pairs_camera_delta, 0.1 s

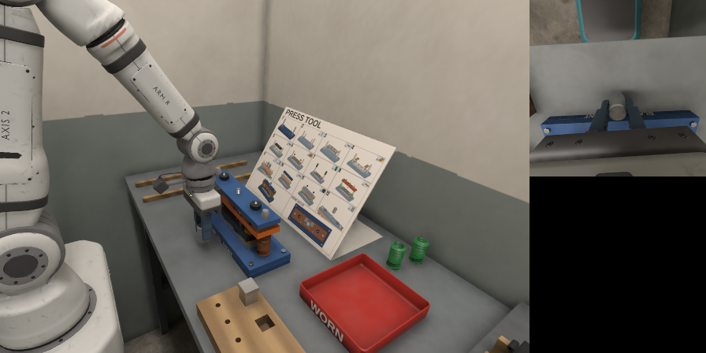R -149 131 725, -4 90 44, -56 -39 73, 27. Base. Camera 490, 4 -90 -44

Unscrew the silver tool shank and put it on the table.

position x=-1 y=+14 z=+7 rotation rx=+0.0 ry=+1.9 rz=+0.9 grip=-27 | base forward=+0 left=+0 turn_left=+0.0
